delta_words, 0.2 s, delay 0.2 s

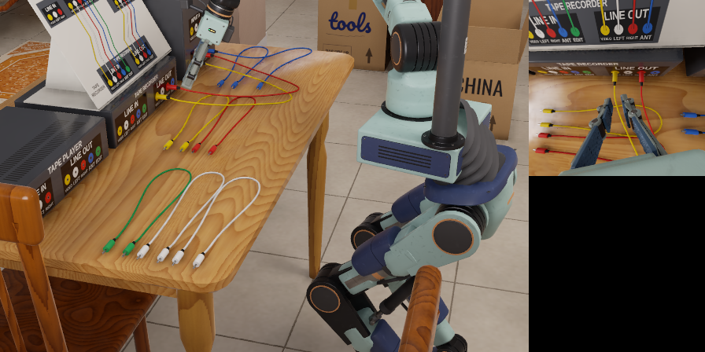R -195 724 1879, -43 90 1, 1 -1 100, 21. Base. Camera 1571, -1 47 88, 100 1 0

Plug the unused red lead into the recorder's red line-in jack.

R right 13 near 82 ccw 30 tipright 1 B500500500
